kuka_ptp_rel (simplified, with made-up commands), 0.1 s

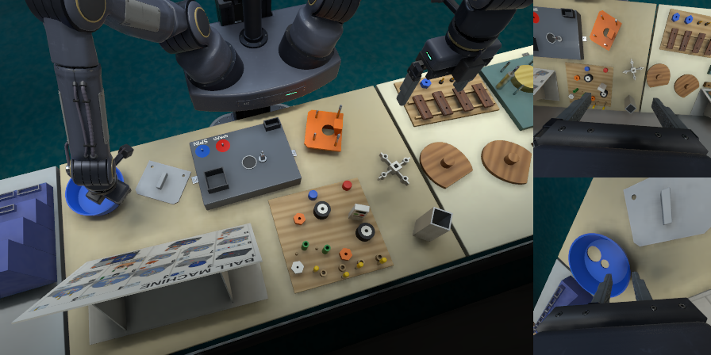R joints 19 33 -21 102 -35 42 33, 349 -495 80, -20 -23 -95, 64 71 -30, 35. L joints -11 17 1 76 -20 91 12, 465 229 392, 0 0 -100, 0 100 0, 110. Torso joints 511. Base. Camera 781 -185 913, -40 11 -91, 27 96 0

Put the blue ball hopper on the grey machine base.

R: PTP_REL {A1 0.30, A2 1.31, A3 -0.16, A4 -0.09, A5 -0.13, A6 -1.25, A7 0.47}
